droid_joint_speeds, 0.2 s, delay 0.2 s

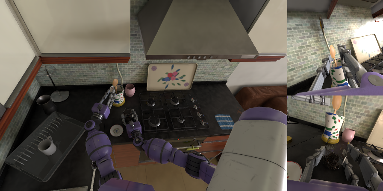R joints 51 0 -63 51 -63 -41 -72, 643 211 40, 92 33 -20, 34 -94 1, 68. L joints 33 10 37 69 101 -49 80, 710 330 201, 93 -33 17, -34 -94 0, 29. Torso joints 517. Camera 67 178 931, 66 -7 -75, -2 -100 8

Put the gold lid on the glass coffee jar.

[0.00, 0.00, 0.00, 0.00, 0.00, 0.00, 0.00, 0.54, -0.01, -0.01, 0.00, 0.02, 0.00, 0.00, 0.01, 0.77, 0.000]
